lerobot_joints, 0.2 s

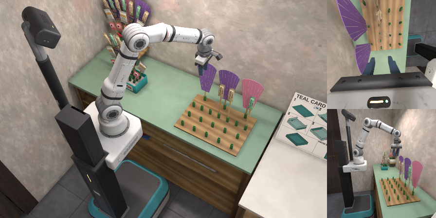R joints 32 23 94 1 63 59, 516 -286 362, 0 1 -100, -100 2 0, 38. Torso joints 594. Base. Camera -595 -819 1566, 50 37 -78, 54 -84 -5
{"j1.pos": 32.4, "j2.pos": 23.0, "j3.pos": 93.8, "j4.pos": 0.7, "j5.pos": 63.3, "j6.pos": 58.6, "grip.pos": 34, "t1.pos": 594.4, "forward.pos": 0.0, "left.pos": 0.0, "turn_left.pos": 0.0}

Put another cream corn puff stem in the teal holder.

{"j1.pos": 36.9, "j2.pos": 27.4, "j3.pos": 87.8, "j4.pos": 0.0, "j5.pos": 64.8, "j6.pos": 54.0, "grip.pos": 34, "t1.pos": 594.4, "forward.pos": 0.0, "left.pos": 0.0, "turn_left.pos": 0.0}
